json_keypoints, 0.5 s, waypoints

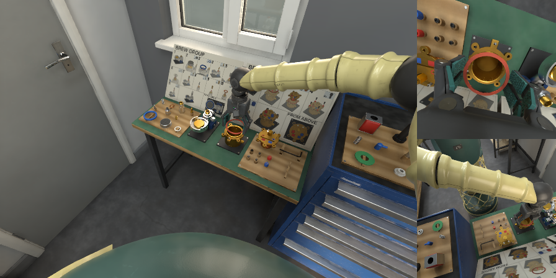R 750 229 848, 0 0 -100, 5 100 0, 88. Camera 120 37 1471, 60 31 -74, 46 -89 0
{"arm": {"points": [750.5, 229.4, 968.5, 747.1, 175.2, 848.7, 752.9, 282.6, 848.3]}}

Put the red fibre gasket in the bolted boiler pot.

{"arm": {"points": [747.2, 229.6, 957.1, 744.0, 177.9, 837.2, 749.5, 280.7, 836.9]}}
